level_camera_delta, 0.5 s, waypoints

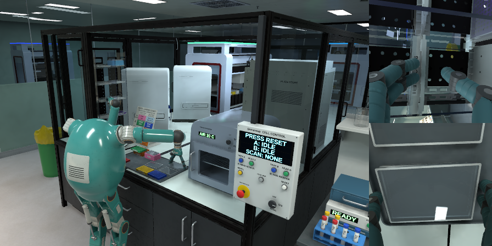R -48 913 2049, -1 100 -1, -77 0 64, 126, tips 0 -77 145, 12 75 146, -12 76 146. L -669 465 2383, -49 13 86, 10 99 -9, 30, tips 0 24 145, 12 -23 147, -12 -23 147. Base. Camera 938, 0 26 96, 100 -1 0

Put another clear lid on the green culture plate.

R500500500t500500500m500500500 L520490479500500500499t500500500i500500500m500500500 B500500500
